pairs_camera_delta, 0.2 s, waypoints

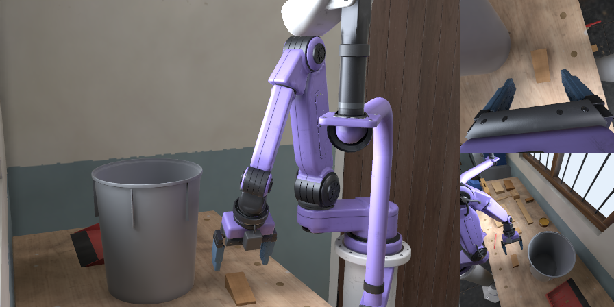R 22 222 1089, -12 79 60, 96 -6 28, 94. Camera 548, 0 -98 -21

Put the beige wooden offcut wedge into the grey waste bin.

position x=+2 y=+11 z=+21 rotation rx=+0.0 ry=+0.5 rz=+0.1
